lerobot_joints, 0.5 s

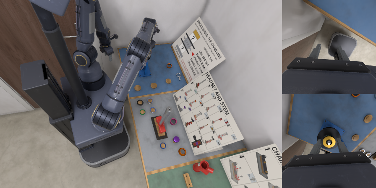R joints -46 65 2 57 -16 74 -150, 450 200 161, 0 0 -100, 40 -92 0, 52. L joints -35 16 -79 145 12 15 140, 222 332 62, 7 1 -100, 22 -98 0, 56. Torso joints 550. Base. Camera 32 -515 995, 27 43 -86, 92 -39 9
{"right_j1.pos": -46.1, "right_j2.pos": 64.6, "right_j3.pos": 2.5, "right_j4.pos": 57.1, "right_j5.pos": -16.4, "right_j6.pos": 74.0, "right_j7.pos": -149.5, "right_grip.pos": 48, "left_j1.pos": -35.2, "left_j2.pos": 16.5, "left_j3.pos": -78.7, "left_j4.pos": 145.4, "left_j5.pos": 12.5, "left_j6.pos": 14.6, "left_j7.pos": 139.7, "left_grip.pos": 51, "t1.pos": 550.1, "forward.pos": 0.0, "left.pos": 0.0, "turn_left.pos": 0.0}

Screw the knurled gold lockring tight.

{"right_j1.pos": -45.1, "right_j2.pos": 64.9, "right_j3.pos": 4.6, "right_j4.pos": 56.6, "right_j5.pos": -18.3, "right_j6.pos": 74.7, "right_j7.pos": -158.7, "right_grip.pos": 27, "left_j1.pos": -35.2, "left_j2.pos": 16.5, "left_j3.pos": -78.7, "left_j4.pos": 145.4, "left_j5.pos": 12.5, "left_j6.pos": 14.6, "left_j7.pos": 139.7, "left_grip.pos": 51, "t1.pos": 550.1, "forward.pos": 0.2, "left.pos": -0.1, "turn_left.pos": 0.0}
